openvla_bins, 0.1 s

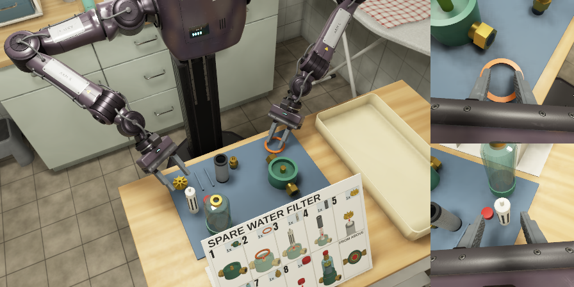R -107 104 1087, 61 76 25, -61 64 -46, 56. L 206 -5 1292, -34 89 29, -78 -45 43, 36. Base. Camera 1046, -7 -62 -78

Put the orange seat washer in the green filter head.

128 128 128 128 128 128 130 127 124 117 128 124 123 87 128 128 128
